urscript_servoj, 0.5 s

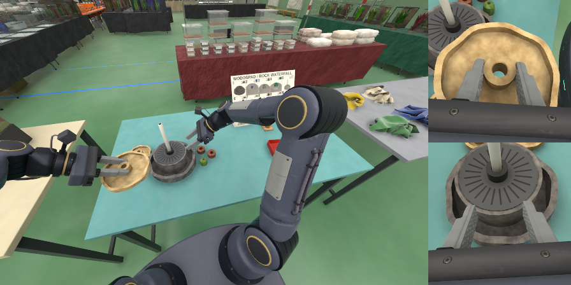R joints -13 24 -17 99 44 56 75, 496 -85 138, 18 74 -64, 97 -23 0, 54. L joints 8 5 1 104 32 74 77, 396 152 210, 6 -77 -64, -100 -8 0, 35. Torso joints 393. Base. Head -21 47. Camera 46 -29 607, 63 -25 -73, -37 -93 0
servoj([-0.2280, 0.4102, -0.2909, 1.7296, 0.7712, 0.9845, 1.3061]) # right
rq_move(130) # right
servoj([0.1432, 0.0812, 0.0127, 1.8129, 0.5531, 1.2956, 1.3401]) # left
rq_move(173) # left
set_torso([0.393])
set_base([0.000, 0.000, 0.0000])
set_head([-0.3747, 0.8199])

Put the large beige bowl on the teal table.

servoj([-0.3132, 0.4612, -0.2538, 1.6984, 0.7862, 0.9032, 1.3913]) # right
servoj([0.2580, 0.2582, -0.0547, 1.9731, 0.5669, 1.1526, 0.9621]) # left
rq_move(192) # left
